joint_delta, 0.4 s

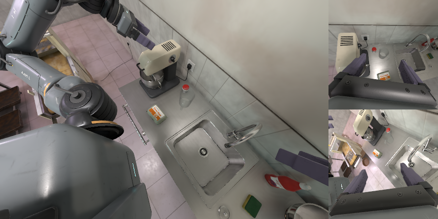R joints 113 38 -87 96 -66 44 -73, 476 -44 1499, -13 65 -75, 84 -33 -42, 94. L joints 90 133 -49 134 -70 28 -75, 273 514 1494, 71 -9 -70, -7 -100 5, 94. Torso joints 673. Base. Head 70 65. Camera 180 57 1784, 14 39 -91, 94 -34 0

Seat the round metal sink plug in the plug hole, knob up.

R500501501502501499501500 L499500501500499500500500 B507489583
